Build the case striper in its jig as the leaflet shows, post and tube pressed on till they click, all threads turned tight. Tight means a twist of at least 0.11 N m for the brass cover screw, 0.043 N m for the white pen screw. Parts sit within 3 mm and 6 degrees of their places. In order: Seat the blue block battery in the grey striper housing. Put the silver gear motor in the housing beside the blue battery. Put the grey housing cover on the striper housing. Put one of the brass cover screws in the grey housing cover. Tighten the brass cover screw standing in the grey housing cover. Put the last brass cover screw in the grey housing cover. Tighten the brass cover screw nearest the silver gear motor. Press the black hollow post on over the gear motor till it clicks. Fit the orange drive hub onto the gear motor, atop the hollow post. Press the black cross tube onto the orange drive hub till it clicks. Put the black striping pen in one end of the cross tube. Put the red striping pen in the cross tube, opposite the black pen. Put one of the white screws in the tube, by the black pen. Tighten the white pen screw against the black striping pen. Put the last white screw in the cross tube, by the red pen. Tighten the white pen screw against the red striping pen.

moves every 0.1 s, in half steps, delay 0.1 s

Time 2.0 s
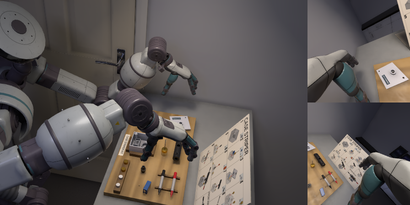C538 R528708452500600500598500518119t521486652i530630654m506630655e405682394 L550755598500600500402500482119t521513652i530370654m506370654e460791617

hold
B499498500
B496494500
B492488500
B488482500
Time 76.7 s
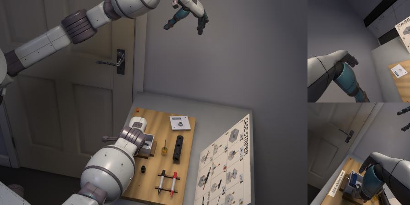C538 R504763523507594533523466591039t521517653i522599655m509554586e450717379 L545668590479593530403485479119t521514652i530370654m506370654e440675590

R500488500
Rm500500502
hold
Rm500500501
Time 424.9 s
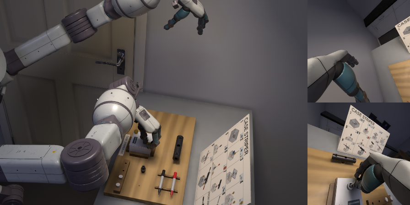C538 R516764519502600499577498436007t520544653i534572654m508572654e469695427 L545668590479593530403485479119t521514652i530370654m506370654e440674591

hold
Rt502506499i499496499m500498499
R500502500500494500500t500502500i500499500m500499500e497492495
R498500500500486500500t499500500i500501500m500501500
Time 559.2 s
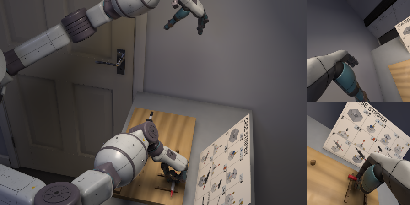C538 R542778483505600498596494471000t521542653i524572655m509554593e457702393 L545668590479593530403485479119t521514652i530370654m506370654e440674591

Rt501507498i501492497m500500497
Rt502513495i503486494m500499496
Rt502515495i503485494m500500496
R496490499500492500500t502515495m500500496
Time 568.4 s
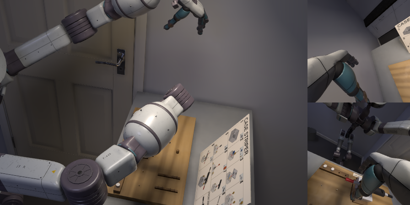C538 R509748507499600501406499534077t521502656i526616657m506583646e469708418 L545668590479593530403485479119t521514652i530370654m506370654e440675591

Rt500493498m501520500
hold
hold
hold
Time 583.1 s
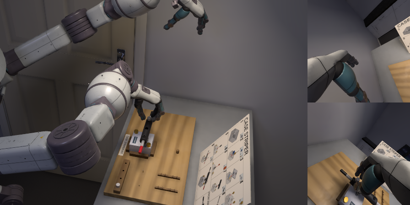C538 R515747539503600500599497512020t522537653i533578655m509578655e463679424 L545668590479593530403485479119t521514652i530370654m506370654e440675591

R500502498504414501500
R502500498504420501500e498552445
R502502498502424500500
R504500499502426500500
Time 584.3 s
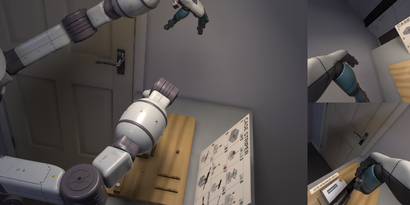C538 R516746538500600505473496596018t522539653i533577655m509577655e470711418 L545668590479593530403485479119t521514652i530370654m506370654e440674591

R503500505498392502500e525504641
R501498506496390501500
R497498506496396499500e506480635
R495500505496414499500e500464612
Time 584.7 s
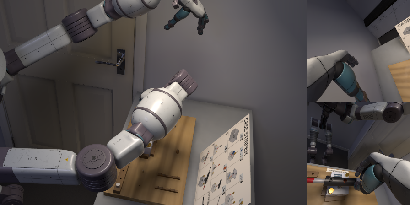C538 R516746539498600505414496551018t522539653i533577655m509577655e475714444 L546668590479593530403485479119t521514652i530370654m506370654e440674591

R500498502496438499500e491448574
R500496500496466499500
Re497482518
hold
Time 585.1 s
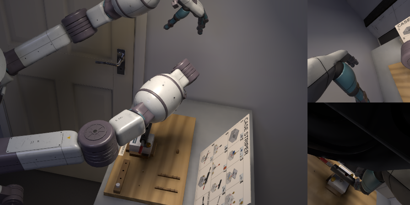C538 R516746539497600503400497508018t522539653i533577655m509577655e474707459 L545668590479593530403485479119t521514652i530370654m506370654e440675591

hold
R502502500t500502500i500497500m500497500
R502504502t500505500i500494500m500494500
R500506502500500502500t500505500i500494500
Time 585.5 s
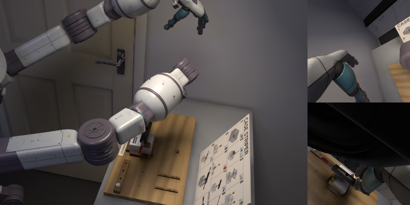C538 R516746539497600502400497507017t522539653i533576655m509577655e474706460 L545668590479593530403485479119t521514652i530370654m506370654e440675590

Rt500505500i500494500m500494500
Rt499500500i500494500m500494500
R500502500500504500500i500494499m500499499
R500504500500524500500t500506498i500498499m499498498
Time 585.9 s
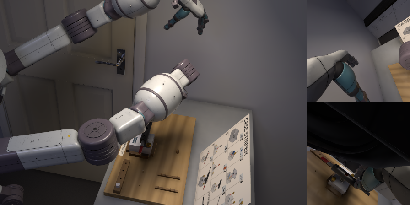C538 R516747540496600502400496507007t522542654i534569655m510571656e474707461 L545668590479593530403485479119t521514652i530370654m506370654e440675590

R500504498500548500500t501511497m499497498e502500443
R501504496502578500500t501512497i499498499
R501502496502600500500t502511497i499496498m500496498e493496369
R499502494502614500500
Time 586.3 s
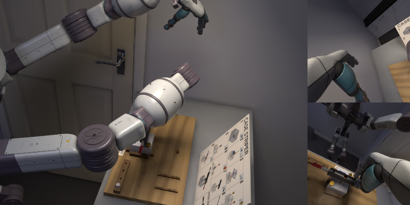C538 R516747540497600502407497537005t521544653i534569655m509570655e474707450 L545668590479593530403485479119t521514652i530370654m506370654e440674591

R499500496504616501500e476482351
R496502497506610501500m500495498
R496502497506604501500e461456387
R496502499504594501500
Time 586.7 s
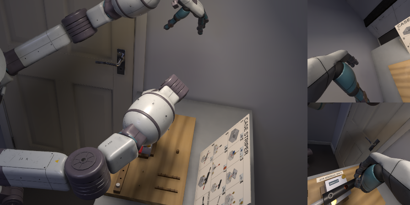C538 R516747539499600503461497592004t522545653i534569655m509570654e470703423 L545668590479593530403485479119t521514652i530370654m506370654e440674591

R496502499504584501500e460428440
R496502499504578501500
R496502499502572498500e459408480
R496502499502566498500
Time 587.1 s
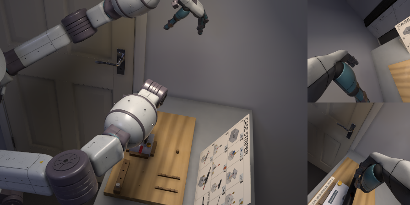C538 R516747539500600504522496597004t522545653i534569655m509570654e462689411 L545668590479593530403485479119t521514652i530370654m506370654e440675591

R498502500500564498500e460400517
R498502498500562500500e469416527
R498502500500564500500e483450525
R498502500500566500500e502490521
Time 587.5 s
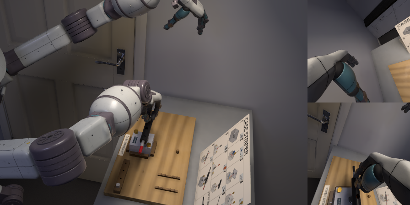C538 R515747539501600504563496578004t522545653i534569655m509570654e455671413 L545668590479593530403485479119t521514652i530370654m506370654e440674591

R500502500500568498500e516514523
R500502502498578500500e530532536
R500502502498594500500e535528563
R502502502498608500500i498494498
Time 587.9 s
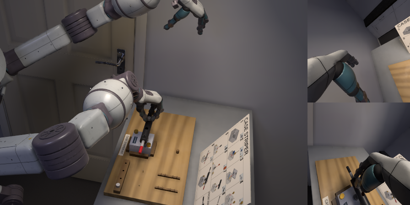C538 R515747539502600504592497539004t522545653i535570655m509570654e458673418 L545668590479593530403485479119t521514652i530370654m506370654e440675591

R501502504498614500500e514474623
R500502502496616499500
R502500500496616501500e506482637
R502500500496606501500
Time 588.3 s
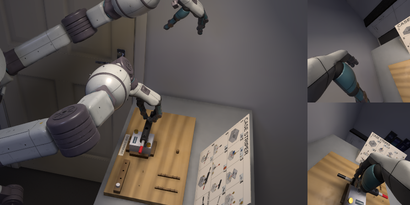C538 R515747540502600502593498463004t523545653i534570655m509570654e462671439 L545668590479593530403485479119t521514652i530370654m506370654e440675591

R502500500496586501500
R500500500496558499500e502508565
hold
R498498498498508500500t500509497m500497499
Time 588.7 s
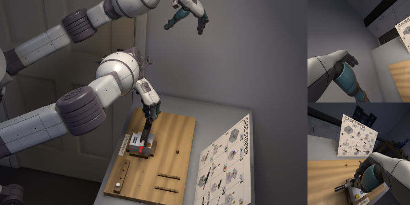C538 R515747540502600500555499416004t523545653i534569655m509569654e463672457 L545668590479593530403485479119t521514652i530370654m506370654e440675591

Rt499508498m500498499
Rt499507498i499495498
Rt499506498m500498499
R500500500500496500500t500504499i499497499m500499500
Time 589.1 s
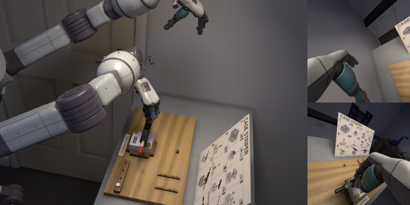C538 R515747540502600499552498415005t522544653i534569655m509570654e463672459 L545668590479593530403485479119t521514652i530370654m506370654e440674591

R498500500500492498500t500501500i499500500m500499500
R498498500500480498500t500499500i500501500m500501500
R498494498500462500500i500501500
R500494498500438500500t500499500i500501500m500502500e493486438
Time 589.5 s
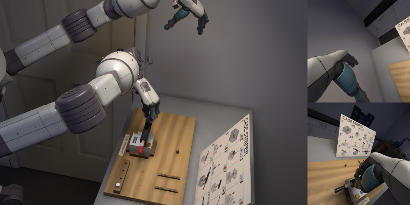C538 R515747540502600499558498418007t523543653i534571655m509570654e463671457 L545668590479593530403485479119t521514652i530370654m506370654e440675591

R500496498500412500500t500499500m500502500
R498500498500394500500t500496500i500504500m500505500e509538374
R499502496500388500500t499496500i500505500m500506500
R501504494502388498500m500504500e500554366
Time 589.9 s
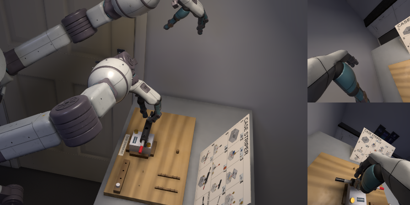C538 R515746540503600499593497462011t522541653i534573655m509573654e462672440 L545668590479593530403485479119t521514652i530370654m506370654e440675591

R501500496502394498500t499500500
R498498498502400500500e490550397
R498500500504410501500
R502500498504418501500
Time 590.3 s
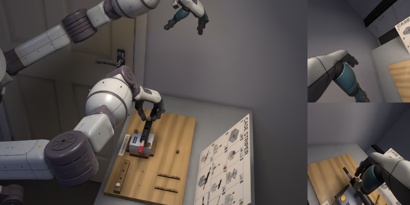C538 R515746539503600501593497536018t521539653i534577655m509577654e462682417 L545668590479593530403485479119t521514652i530370654m506370654e440675591

R504500499504424501500e502550458
R504502499502426500500
R502500500502426502500e516570489
R502502500502426502500
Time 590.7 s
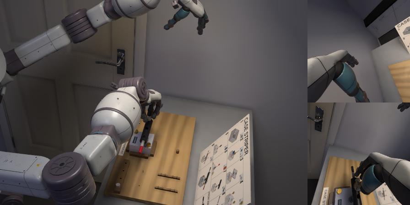C538 R515746539503600503560496580017t521539653i534577655m509577654e462692408 L545668590479593530403485479119t521514652i530370654m506370654e440675591

R504502501502424502500
R504502501502422502500
R504502501500420502500e528558550
R504502501500412502500
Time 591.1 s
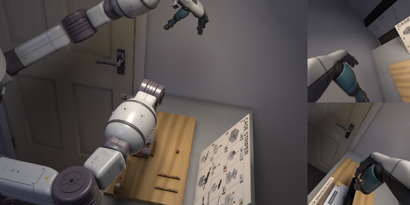C538 R516746539501600505511495599017t521539653i534577655m509577654e467707410 L545668590479593530403485479119t521514652i530370654m506370654e440675591

R502500502500404502500e532536593
R501502504498396502500
R501500506498390500500e526508635
R499500506498386500500
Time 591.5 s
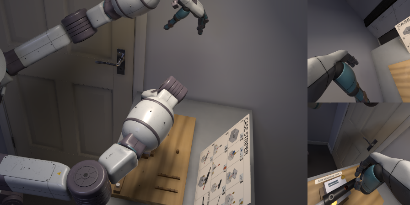C538 R516746539499600505448495586017t521539653i534577655m509577654e473715427 L545668590479593530403485479119t521514652i530370654m506370654e440675591

R499500506496386499500e509486650
R497502506494402501500e500466632
R497500506494426501500e491442594
R500498500496458499500e492444553
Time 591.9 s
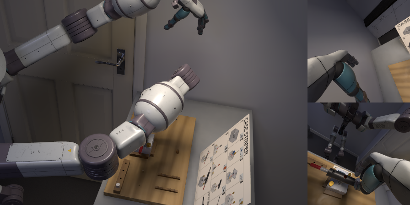C538 R516747539497600504404496526017t521539653i534577655m509577654e475713454 L545668590479593530403485479119t521514652i530370654m506370654e440675591

R500498498496482499500
hold
hold
hold
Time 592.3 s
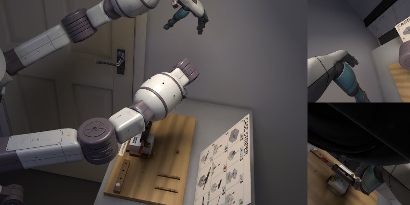C538 R516746539496600502400496507017t521539653i534577655m509577654e474706461 L545668590479593530403485479119t521514652i530370654m506370654e440674591

hold
hold
R498500500
hold
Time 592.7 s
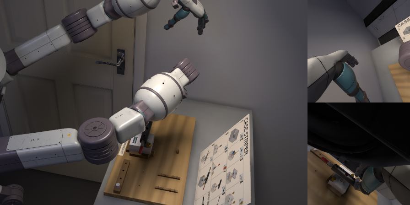C538 R516746540497600501400496507017t521539653i534577655m509577654e474706461 L545668590479593530403485479119t521514652i530370654m506370654e440675591

hold
hold
R500502502t500504500i499496500m500497500
Rt500506500i499494500m500495500
R500504500t500506500i500493500m500495500
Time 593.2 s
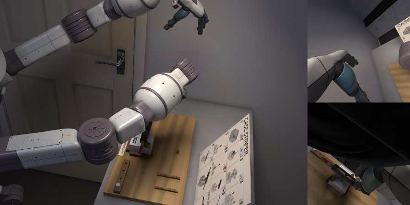C538 R516747540497600501400496507016t521540653i534576655m509577654e474706461 L545668590479593530403485479119t521514652i530370654m506370654e440675591

Rt500500499i500493500m500495500
Rt500499499m500495500
R500502500500504500500t500503499i500497499m499500500
R500502500500522500500t501508498i499497498m500500499
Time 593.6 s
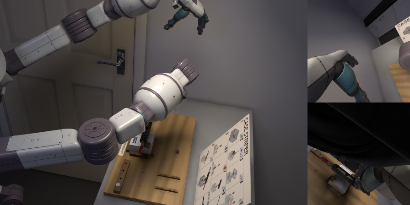C538 R516747540497600501400496507008t521541653i534569656m509570655e474707461 L545668590479593530403485479119t521514652i530370654m506370654e440675591

R500502498502548500500t501512497i499497498m500499498e504500444
R500502498502578500500t501509498
R499502496502602500500i499496499e497498371
R499502496504614503500t502508498m499496499e486490353
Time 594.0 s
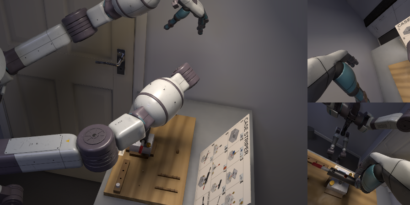C538 R516747540497600502407497537006t520544653i534569655m509571654e474707450 L545668590479593530403485479119t521514652i530370654m506370654e440674592

R499500496504616501500t503509498i499495498
R498502498504610501500t503510498e465470366
R496502499504604501500i499494498m500496498
R496502499506594501500e459440413
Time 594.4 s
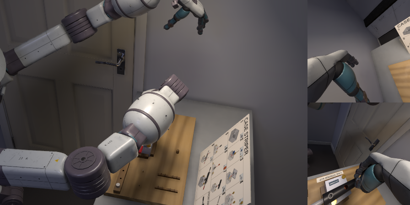C538 R516747539499600502462497592005t520545653i534569655m508571654e470702423 L545668590479593530403485479119t521514652i530370654m506370654e440674591

R496502499504584499500
R496502499504576499500
R496502501502570498500e460410483
R498502502502566498500
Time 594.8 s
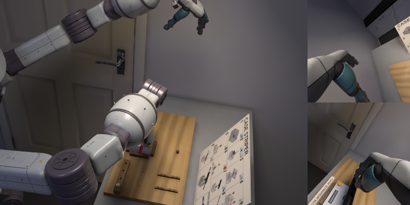C538 R516747539500600504522496597004t520545653i534569655m509571654e462689411 L545668590479593530403485479119t521514652i530370654m506370654e440675591

R498502502500564498500e460396521
R498502500500564500500e466414528
R498502500500564500500e481448527
R500502500500566500500e500486522
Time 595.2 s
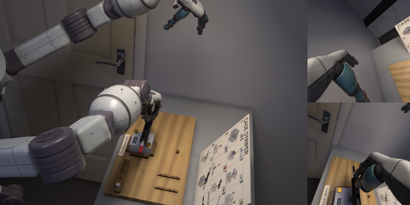C538 R515747539501600504563496578004t520545653i534569655m509571654e455670413 L545668590479593530403485479119t521514652i530370654m506370654e440674591

R500502502498566498500e514510523
R500504502498574498500e528530534
R499504504498590500500e534530557
R502504502498606500500
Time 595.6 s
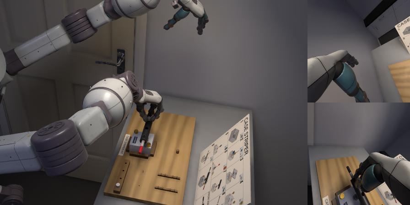C538 R515747539502600504592496540004t520545653i535569655m509571654e457671418 L545668590479593530403485479119t521514652i530370654m506370654e440675591

R501502504498614500500e514474623
R501502504496616499500
R502500502496616501500t504508498i498493498
R502500500496608501500
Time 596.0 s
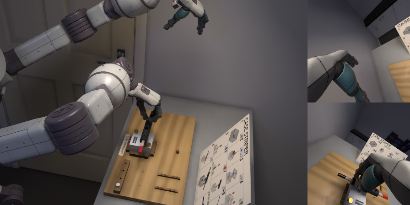C538 R515747540503600502594498465004t520545653i535569655m509571654e461669439 L545668590479593530403485479119t521514652i530370654m506370654e440674591

R502500500496586499500
R500500500496560499500
R500500498496530501500
R500500498
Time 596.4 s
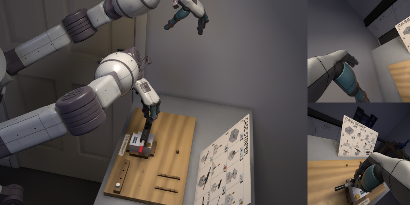C538 R515747540502600500556499417004t521545653i535569655m509570654e463672457 L545668590479593530403485479119t521514652i530370654m506370654e440675591

Rt503508498i498494498m500497499
hold
R500500500500498500500t502505498i499496498m500498499
R498500500500494498500t500501500i500499500m500500499
